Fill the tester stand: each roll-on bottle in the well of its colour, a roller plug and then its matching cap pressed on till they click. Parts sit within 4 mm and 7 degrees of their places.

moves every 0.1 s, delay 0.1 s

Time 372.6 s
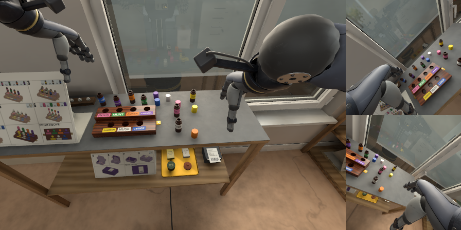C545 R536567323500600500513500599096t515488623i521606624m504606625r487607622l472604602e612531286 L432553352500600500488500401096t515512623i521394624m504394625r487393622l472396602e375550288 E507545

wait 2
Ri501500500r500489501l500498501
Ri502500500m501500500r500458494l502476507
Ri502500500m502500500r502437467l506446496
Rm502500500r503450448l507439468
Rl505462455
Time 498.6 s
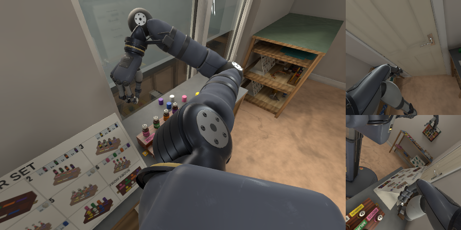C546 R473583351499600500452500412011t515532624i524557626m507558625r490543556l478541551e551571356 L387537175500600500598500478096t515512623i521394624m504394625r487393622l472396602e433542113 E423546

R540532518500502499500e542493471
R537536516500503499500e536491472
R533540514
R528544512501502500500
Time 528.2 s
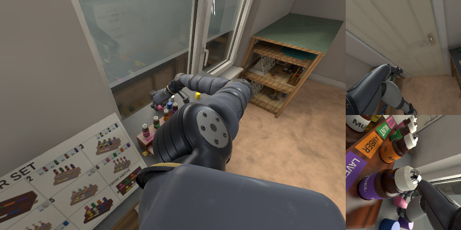C546 R480648412482592534412500452022t514527624i524564625m506564625r491540560l479540554e555576352 L387537175500600500598500478096t515512623i521394624m504394625r487393622l472396602e433542113 E423546

R498463498488497494500
R497463497485497491500
R496465495485496490500t505528490r499501499l500501499
R496466492484496490500
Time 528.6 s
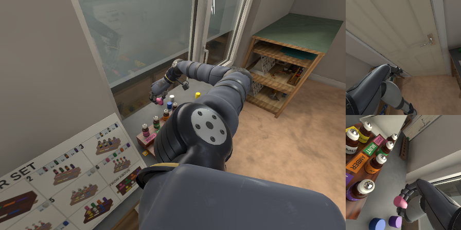C546 R480635411488597520414500450022t514527624i524564625m506564625r491541557l479540552e551569357 L387538175500600500598500478096t515512623i521394624m504394625r487393622l472396602e433542113 E423546

R496467489484497490500
R495468486484497490500r500501499l500501499
R494470483484496490500
R493472481485496489500
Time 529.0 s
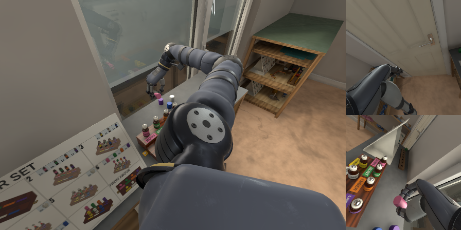C546 R478619404504600493417500444022t515527624i524564625m506563625r490542556l478541551e540561363 L387538175500600500598500478096t515512623i521394624m504394625r487393622l472396602e433542113 E423546

R492475479485496489500
R492478476485496489500
R492480474485497489500
R492483472485497489500
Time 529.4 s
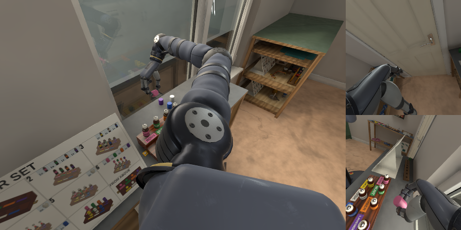C546 R476608394521594472420500440022t515527624i524564625m506563625r490543556l478541551e533557366 L387538175500600500598500478096t515512623i521394624m504394625r487393622l472396602e433542113 E423546

R491486470485496489500
R491490469485496488500
R490493468486496488500
R490497467486497488500
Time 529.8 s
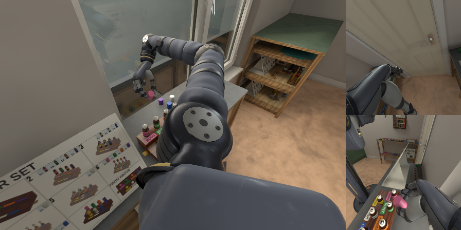C546 R473602380538580455424500435022t515527624i524564625m506563625r490543556l478541551e527556368 L387538175500600500598500478096t515512623i521394624m504394625r487393622l472396602e433542113 E423546

R491501467486497488500
R491509468486496488500
R491516470486497488500
R493524476487497487500
